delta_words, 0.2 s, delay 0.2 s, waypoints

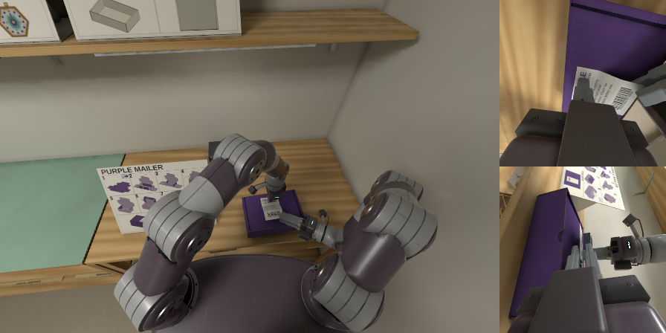R 131 719 308, -88 14 46, -12 -99 7, 13. L 90 734 396, -1 100 3, 17 3 -99, 0. Base. Head 0 52. Camera 823, 0 79 62, 100 0 0

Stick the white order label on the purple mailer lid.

R right 15 up 5 near 5 tipnear 2 tipright 4 close 1 L down 5 tipaway 0 B500500500 E502497
